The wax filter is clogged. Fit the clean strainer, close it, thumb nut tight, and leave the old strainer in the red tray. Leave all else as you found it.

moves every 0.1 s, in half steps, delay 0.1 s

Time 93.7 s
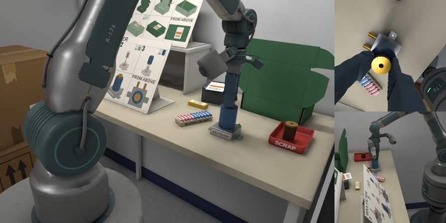C524 R553579446501600499438500421032e489472390

R488498515502624500500
R494498517502624500500
R498498518502624500500
R502498518502624498500
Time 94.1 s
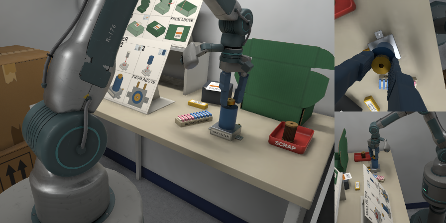C524 R552579449500600499400500499032e489472392

R506498517502626498500
R510498515502626498500
R513498512501624496500
R515498508501624496500
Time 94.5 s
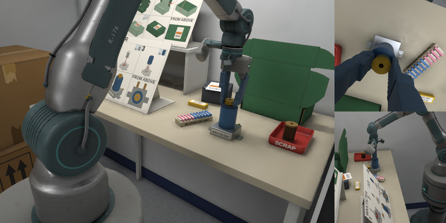C524 R553579452499600499429500570032e490474394

R516498504501624496500
R518498500501624496500
R517498496499624496500
R515498492499624496500
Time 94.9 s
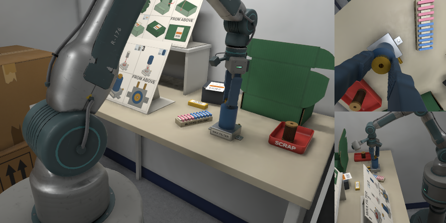C524 R556579453499600501521500598032e493475395

R514498488498624498500
R510498485498624498500
R508498483496626497500
R503498480496626499500
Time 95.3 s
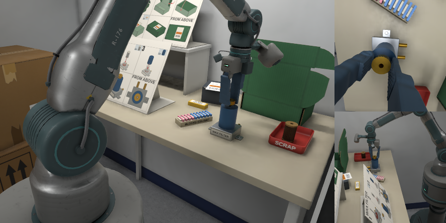C524 R559579452500600501584500555032e493475394

R499498480498624500500
R494498481498624500500
R492498483498616500500
R491498489498574500500
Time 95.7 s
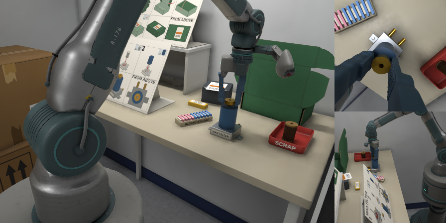C524 R559579448500600501591500458032e492474392

R495498493498528502500
R496498497498504502500
hold
hold
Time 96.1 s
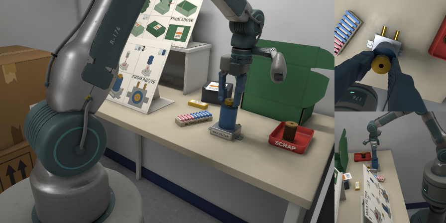C524 R559579447500600500579500439032e492474392

R499496496500498500510
R501496494500490500500
R504496503500450500500
R506498513500404500500
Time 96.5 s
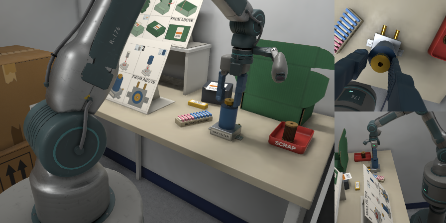C524 R560579446500600500586500450042e493474392

R503498521500380500500
R499498520500376500500
R493498519502374500500
R490498517502374500500
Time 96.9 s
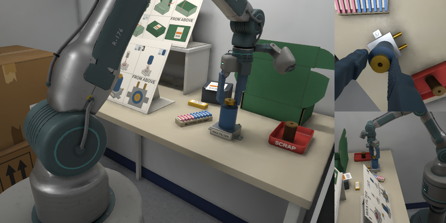C524 R560579451500600500594501535042e494476394

R486496514502376500500
R484496514502376500500
R481498510502376500500
R479498505502376500500
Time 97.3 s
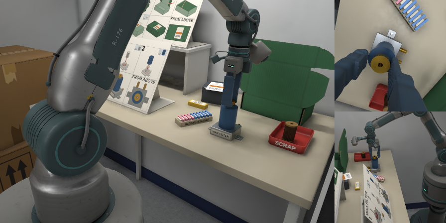C524 R558579453500600500542500591042e493475395

R478496499500376500500
R476496495500374502500
R479498491500374502500
R481498487502376502500
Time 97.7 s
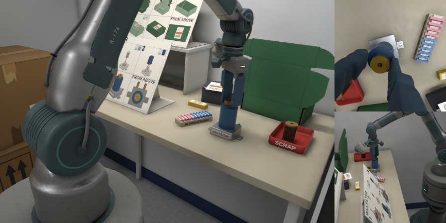C524 R553579453500600500445501584042e490474394

R484498484502376502500
R488498480500376502500
R493498479500376500500
R497498477500376500500
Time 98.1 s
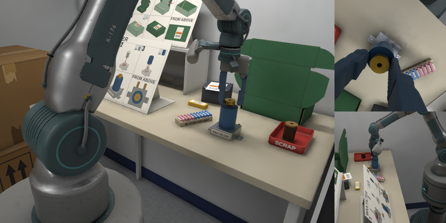C524 R551579450500600500402500521042e488472392

R501498478500376502500
R507496481498374502500
R510498483498374500500
R512498485500376500500
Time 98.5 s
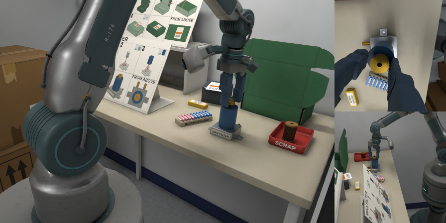C524 R552579446500600500431500428042e488471390

R516498488500376500500
R519498492500376500500
R518498498498376500500
R516498502500384500487
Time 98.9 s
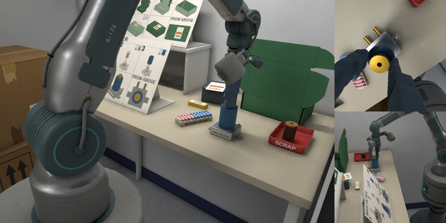C524 R556579444499600500512500401042e491472390

R509496505500424498500
R499496504500478498500
R490496499498546498500
R484496496500598498500
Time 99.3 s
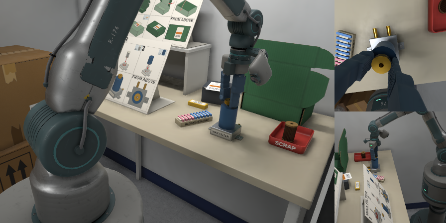C524 R557579445500600500533500405033e491473391

R480496497500622498495
R480496501500626500500
R481496506500624502500
R483496508502624502500
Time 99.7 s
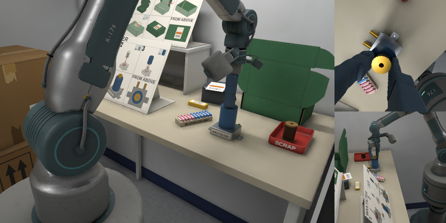C524 R554579446501600499447500415032e489472390

R487496510502624500500
R488496513502624500500
R492496515502624500500
R496496516502626500500
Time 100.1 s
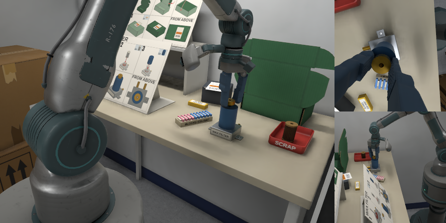C524 R552579448500600499403500476032e488472391

R500496514502626500500
R504496513500624498500
R507496511500624498500
R511496510500626498500
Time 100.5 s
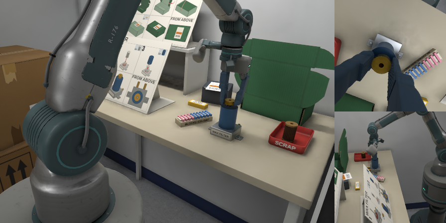C524 R553579452499600499428500569032e490473394

R513496506500626498500
R514496502501626496500
R514496498499626496500
R515496494498626498500
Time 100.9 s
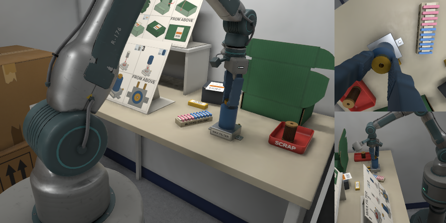C524 R556579453499600500499500600032e492474395

R513496490498624498500
R512496487498624498500
R508496485498624498500
R506496483498626500500
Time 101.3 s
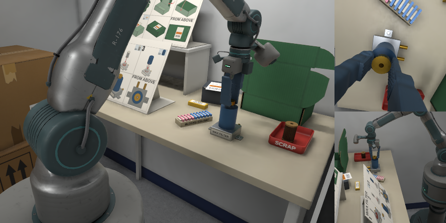C524 R559579451500600501584500555032e493475394

R501496480498626500500
R499496480496626499500
R492496481496624499500
R490496483498616500500
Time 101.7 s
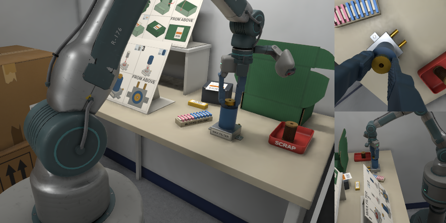C524 R560579448500600501595500468032e493474392

R491496489498574502500
R495496495498528502500
hold
R496496497500500500500
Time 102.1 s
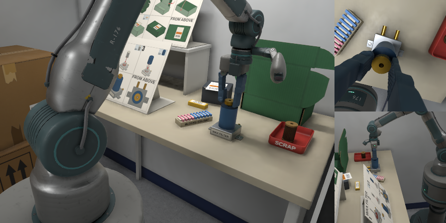C524 R559579447500600500579500439032e492474392

hold
hold
R499496496500498500510
R503496496500490500500
R506496503500450500500
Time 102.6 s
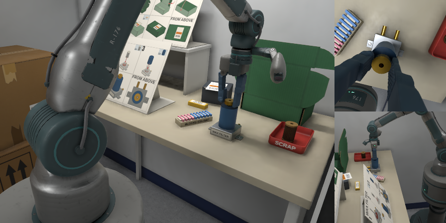C524 R559579447500600500580500440037e492474392

R507498511500404500500
R504500519500380502500
R499498520500374502500
R495498522502374500500
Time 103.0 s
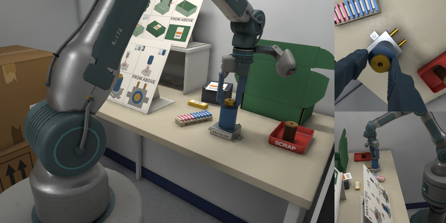C524 R560579450499600499599501513042e494475394

R489498519502376500500
R486496514502376500500
R482496512502376500500
R479496509502374500500
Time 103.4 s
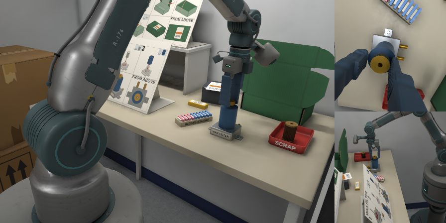C524 R558579453500600499552501585042e493476395

R479498505502374500500
R478498499502376502500
R478498495500376502500
R479496491500376502500
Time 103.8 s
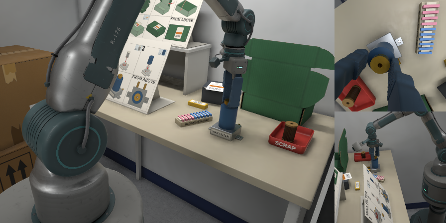C524 R554579454500600500465500594042e491474395

R481498487502376502500
R484498484502376502500
R488498480500376502500
R493496479500376500500
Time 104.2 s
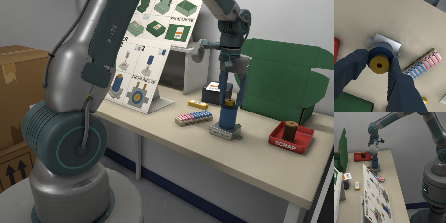C524 R551579451500600500405500532042e488472392

R497498477500376502500
R501498478500374502500
R507498481500374502500
R510498483500376500500
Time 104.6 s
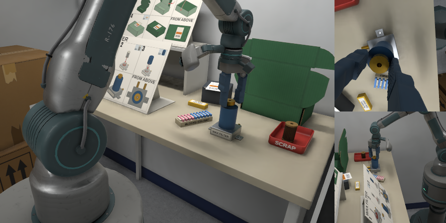C524 R552579447500600501416500445042e488471390

R514498486498376500500
R516498488498376500500
R517498492500376500500
R518496498500376500500
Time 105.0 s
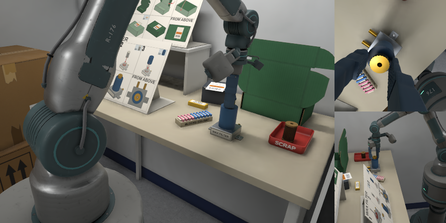C524 R555579444499600500479500402042e489472390

R516496502500384498487
R509498505500424498500
R499498504500478498500
R492496497500546498500
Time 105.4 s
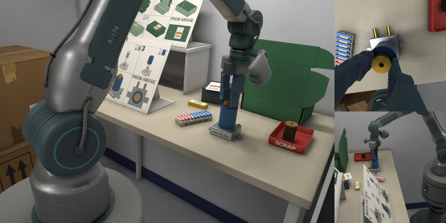C524 R557579445500600500543500410032e491473391

R484496496500596498500
R482496500500622500495
R482496502500626500500
R483496506500626502500
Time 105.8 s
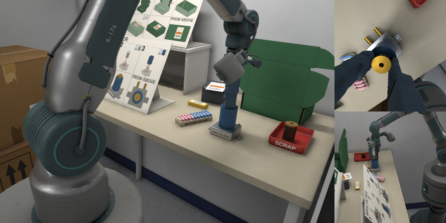C524 R555579445501600500479500402032e490472390

R485496508500626502500
R487496510500624500500
R490496513502624500500
R494496513502624500500
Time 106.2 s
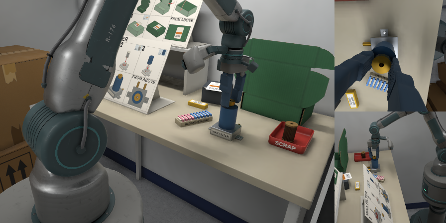C524 R552580448500600499406500466032e489472391

R496496514502626498500
R500496514502626498500
R504496513502626498500
R507496511500626498500
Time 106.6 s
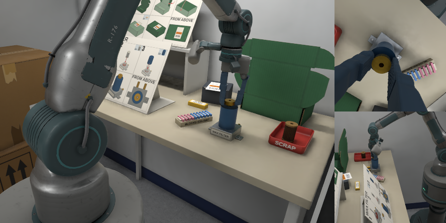C524 R552580451500600499409500542032e489473393

R509496507500626498500
R511496506500624498500
R514496502500624498500
R514496498498626498500
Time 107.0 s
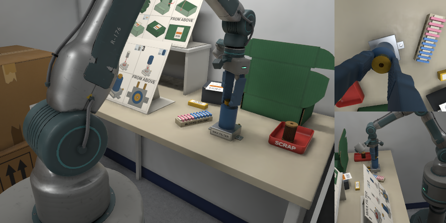C524 R555580453499600500487500599032e492475395

R513496494498626498500
R511496491498626498500
R510496487498624498500
R508496485496624497500
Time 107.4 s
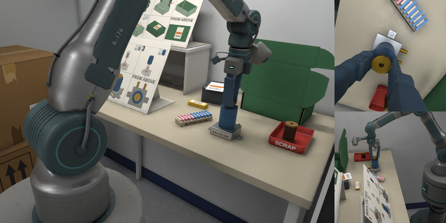C524 R558580452499600501561500579032e493475395

R504496482496626497500
R500496482498626500500
R496498481498626500500
R494498483498624500500
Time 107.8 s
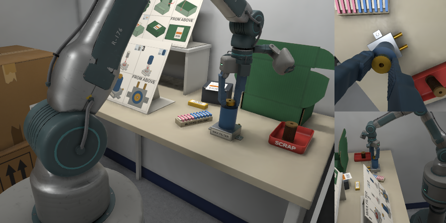C524 R560580449500600501600500501032e493475393

R490498485498616500500
R491496489498574500500
R495496495498530502500
hold
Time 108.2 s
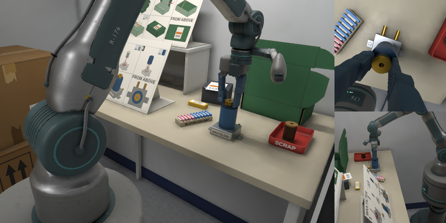C524 R559580447500600500579500439032e492474392

hold
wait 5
R499494496500500500510
R503494496500492500500
R506494503500450500500
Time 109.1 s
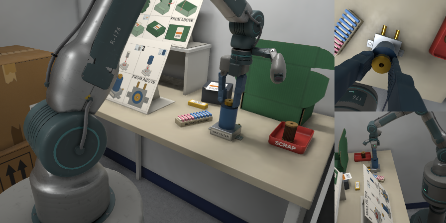C524 R559580447500600500579500439032e493474392

R507496511502404500500
R504500519500380500500
R499500520500374500500
R493498521502374500500
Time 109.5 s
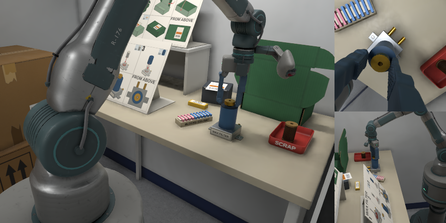C524 R560579449500600499600500501042e494475394

R489496519502374500500
R486496514502376500500
R482498512502376500500
R481498510502376500500
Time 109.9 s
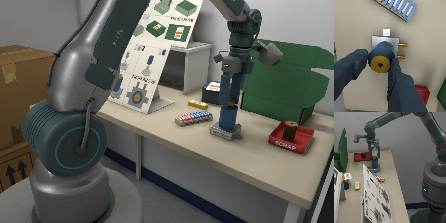C524 R558579453500600499561500579042e493475395

R479496505502376500500
R478498499500376502500
R478498495500376502500
R479498491500374502500
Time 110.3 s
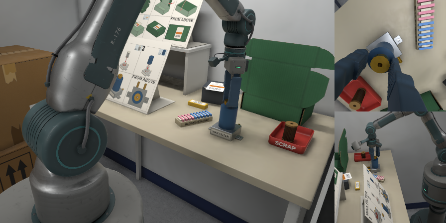C524 R554579454500600499476501597042e491474395

R480496487502374502500
R484496484502376502500
R488498480500376502500
R495498479500376500500
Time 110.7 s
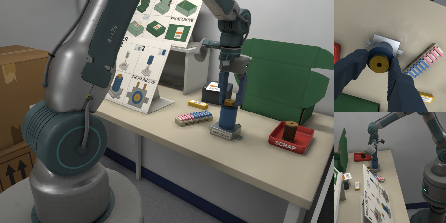C524 R551579451500600500409500542042e488472392

R497498477500376502500
R501498478500376502500
R507498481500376502500
R510498483500376500500
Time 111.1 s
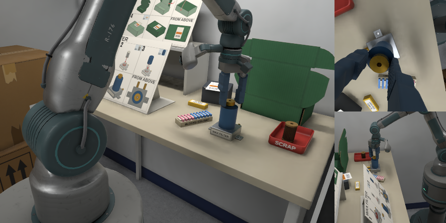C524 R551579447500600501410500456042e488471390

R512498485500374500500
R516498488498374500500
R517496492498376500500
R518498498500376500500
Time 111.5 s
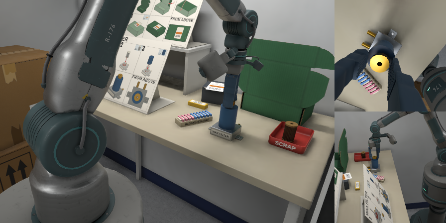C524 R555579444499600500479500402042e490472390

R518498502500384500487
R510498503500424498500
R499496504500478498500
R488496500500546498500
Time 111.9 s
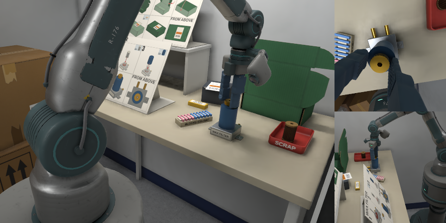C524 R558579445499600500544500410034e491473391

R484496496500598498500
R480496497500622498500
R482496502500626500495
R481496506500626502500
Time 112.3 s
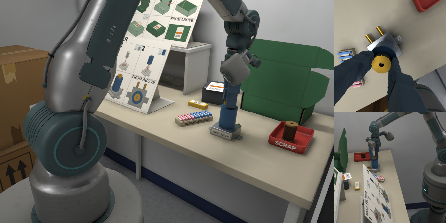C524 R555580445501600500490500400033e490472390

R483496508500624502500
R487496510500624500500
R488496513500624500500
R492496513502626500500
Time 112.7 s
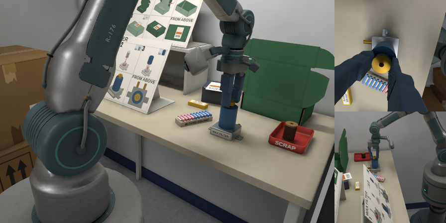C524 R552580447500600499416500446032e488472391

R496496514502626500500
R500496514502626498500
R504496513500624498500
R507496511500624498500
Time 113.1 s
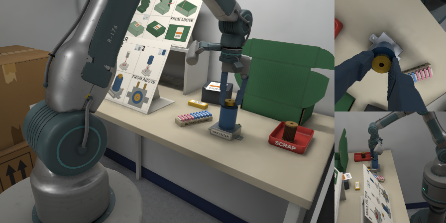C524 R552580451500600499405500532032e489473393

R509496507500626498500
R511496506500626498500
R512496502500626498500
R512496498498626498500
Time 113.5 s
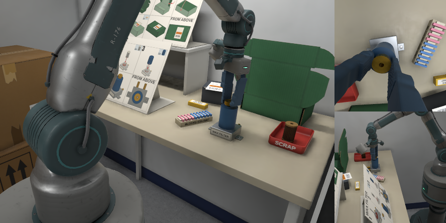C524 R554580453499600500466500594032e491474394

R513496494498626498500
R511496491498626498500
R510496487498624498500
R506496485496624497500
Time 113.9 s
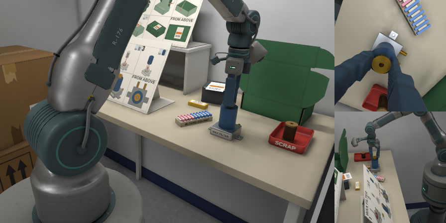C524 R558580452499600501561500579032e493475394

R504496482496626499500
R500496482498626500500
R496496481498624500500
R492496481498624500500
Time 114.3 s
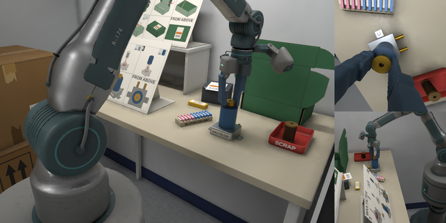C524 R560580449500600501600500501032e493474393

R490496483498616500500
R491496489498576502500
hold
hold
